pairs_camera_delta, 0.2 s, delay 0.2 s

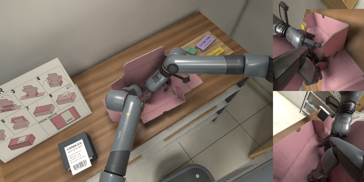R 91 15 945, 8 47 88, -90 42 -14, 66, tips 17 -9 122, 29 103 124, 6 44 75, -13 40 66. L -32 31 924, -30 13 95, -84 43 -33, 0, tips 16 -34 107, 24 -50 108, 6 -46 66, -13 -41 59. Base. Camera 858, -7 -47 -88

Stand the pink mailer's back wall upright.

R: position x=+1 y=-7 z=-12 rotation rx=+0.5 ry=+1.3 rz=-0.7 grip=+3 thumb thumb_x=+0 thumb_y=-4 thumb_z=+0 index index_x=+0 index_y=+2 index_z=-1 middle middle_x=+0 middle_y=+0 middle_z=+0 ring ring_x=+0 ring_y=+0 ring_z=+0 | L: position x=+1 y=+4 z=+9 rotation rx=-0.5 ry=+0.2 rz=+0.0 grip=+1 thumb thumb_x=+2 thumb_y=-8 thumb_z=-3 index index_x=-1 index_y=+6 index_z=-4 middle middle_x=+0 middle_y=+0 middle_z=-3 ring ring_x=+0 ring_y=-1 ring_z=-2
